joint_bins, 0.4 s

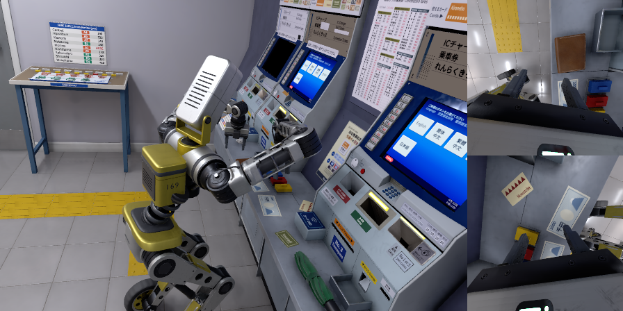R joints 125 20 -115 97 -65 86 -34, 427 -98 127, 4 -20 -98, -98 -19 0, 70. L joints 108 48 -88 121 99 -104 128, 372 193 133, 12 17 -98, 82 -58 0, 70. Torso joints 238. Base. Camera -447 -945 778, 52 73 -44, 84 -53 11

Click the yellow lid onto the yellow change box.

144 150 137 165 125 129 92 162 128 128 128 128 128 128 128 162 128 128 128 128
